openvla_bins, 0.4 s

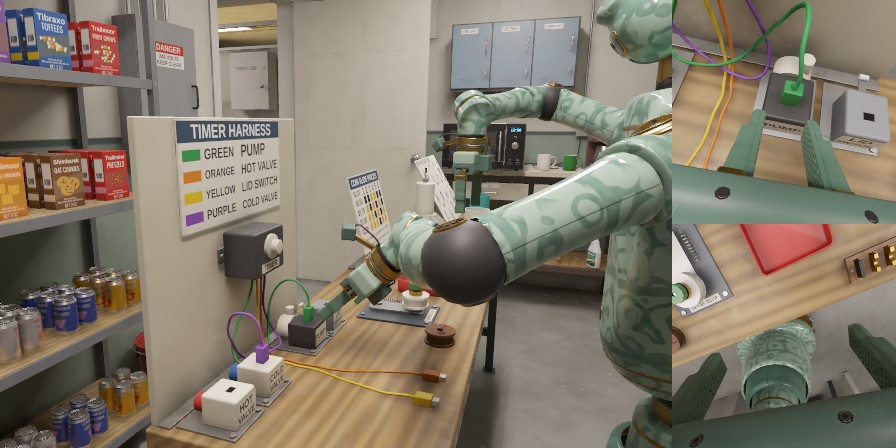R 305 -46 1152, 0 98 20, 52 -17 84, 110. L -11 155 911, -69 63 37, 35 -16 92, 34. Camera 1192, 0 -98 -20

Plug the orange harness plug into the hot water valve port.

128 128 128 128 128 128 255 179 126 98 101 141 55 78
